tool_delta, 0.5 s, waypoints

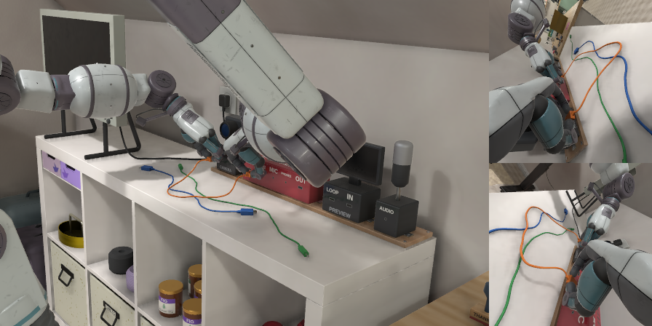R 32 443 1431, 35 87 35, -64 -5 77, 6, tips 25 39 133, 27 74 135, 8 56 79. L -73 443 1563, 45 84 30, -64 7 77, 5, tips 23 -40 133, 27 -75 135, 8 -56 78. Camera 493, 1 28 96, 100 -3 0

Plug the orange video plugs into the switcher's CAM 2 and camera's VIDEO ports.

R492501505499499500494t501507498i501493497m500500499 L493500505500501499495t500494498i501507497m500500500
